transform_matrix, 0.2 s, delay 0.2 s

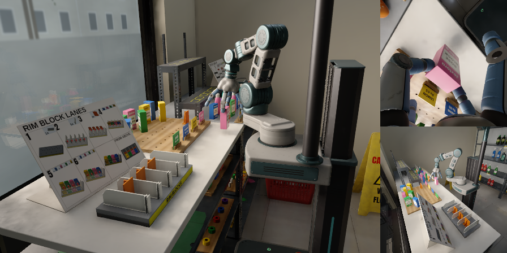R 336 -250 1002, 17 -1 -99, 2 100 0, 52, tips 0 -35 156, 97 0 156, 0 36 157, -97 0 156. Base. Camera 5 1202 1395, 32 -89 -31, -94 -33 -4
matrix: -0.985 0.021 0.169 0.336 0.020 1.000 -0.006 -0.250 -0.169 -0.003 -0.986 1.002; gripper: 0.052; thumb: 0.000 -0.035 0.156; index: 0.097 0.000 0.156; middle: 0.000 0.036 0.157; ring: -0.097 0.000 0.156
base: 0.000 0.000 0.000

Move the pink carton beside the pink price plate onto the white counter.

matrix: -0.984 0.022 0.177 0.337 0.021 1.000 -0.003 -0.251 -0.177 0.000 -0.984 0.991; gripper: 0.037; thumb: 0.000 -0.018 0.150; index: 0.097 0.000 0.155; middle: 0.000 0.007 0.144
